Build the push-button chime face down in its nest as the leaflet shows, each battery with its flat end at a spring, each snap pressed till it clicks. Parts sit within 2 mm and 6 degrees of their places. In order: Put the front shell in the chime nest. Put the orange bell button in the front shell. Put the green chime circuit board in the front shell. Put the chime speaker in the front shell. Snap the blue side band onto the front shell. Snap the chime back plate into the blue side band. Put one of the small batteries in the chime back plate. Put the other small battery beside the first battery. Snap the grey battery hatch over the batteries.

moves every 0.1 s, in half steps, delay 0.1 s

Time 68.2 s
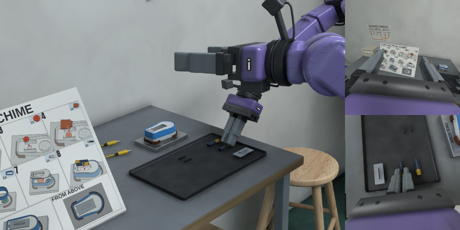C522 R531668607456579457429500571009e621587668 L508565470414508551552517584094e616603403

R500500500500500500497
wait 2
R500468500
R498438501
R486418504501500497500
R471422509505498496500
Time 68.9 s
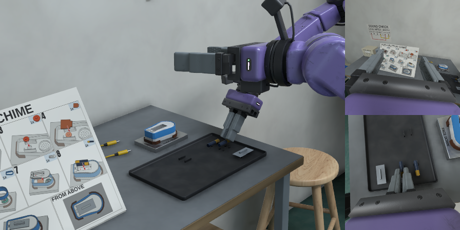C522 R530661608456579457429500571009e624587669 L508565470414508551552517584094e616603403

R437438521507498492500
R405454532512498488500
R379472540513498485500
R369486542515500484500
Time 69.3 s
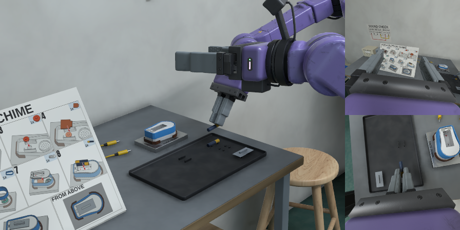C522 R519653612461583460429500570009e613580666 L508565470414508551551517584094e616603403

R367494541515500486500
R368500543517500485500
R377502539515498486500
R388504535515498489500
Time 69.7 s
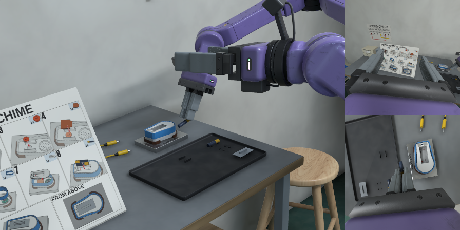C522 R499652619469589467428501570009e592575657 L508565470414508551551517584094e616603403

R413506526511500490500
R439506520
R466510512
R484512508
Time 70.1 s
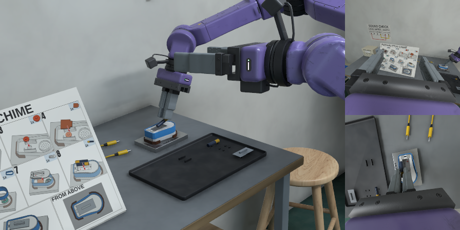C522 R487653622473592471428501570009e581577649 L508565470414508551552517584094e616603403

R495510504503500501500
hold
hold
hold
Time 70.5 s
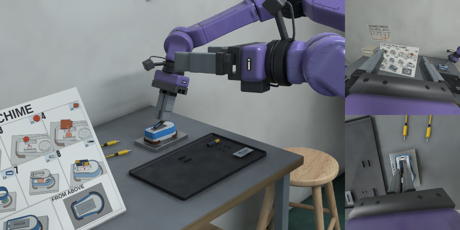C522 R486654622473592472428500570009e580577648 L508565470414508551552517584094e616603403

R500500500
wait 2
R500502500500502500500
R499504498
R499508498
R499514498500502500500
R500516500
